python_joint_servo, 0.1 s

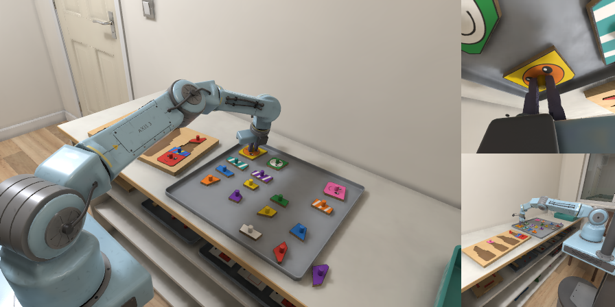R joints -18 81 -47 44 45 79 73, 785 96 29, 12 24 -96, -89 45 0, 11. Torso joints 517. Base. Camera -11 -458 637, 64 54 -55, 66 -75 4
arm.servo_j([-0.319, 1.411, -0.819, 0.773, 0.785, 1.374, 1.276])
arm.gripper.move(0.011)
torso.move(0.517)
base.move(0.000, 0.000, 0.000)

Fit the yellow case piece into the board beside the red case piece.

arm.servo_j([-0.325, 1.380, -0.820, 0.790, 0.763, 1.397, 1.262])
arm.gripper.move(0.000)
